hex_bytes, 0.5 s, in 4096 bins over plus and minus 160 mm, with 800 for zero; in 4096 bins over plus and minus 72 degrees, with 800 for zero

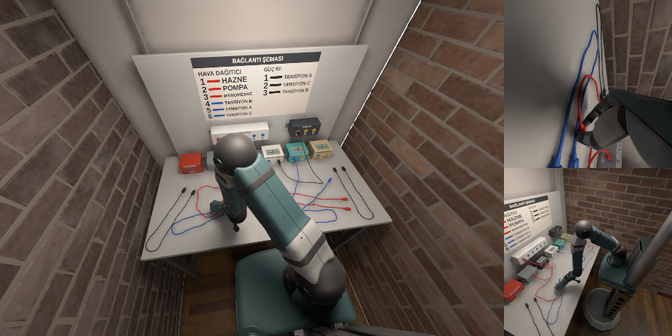R -158 796 422, 7 76 65, -100 0 10, 3, tips 14 33 125, 16 57 125, 6 44 73. Base. Head -7 50. Camera 811, 0 77 64, 100 0 0

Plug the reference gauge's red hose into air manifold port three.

8027FC808800800800FFF8108527DB8187AC7DE8018027C8800800800800800
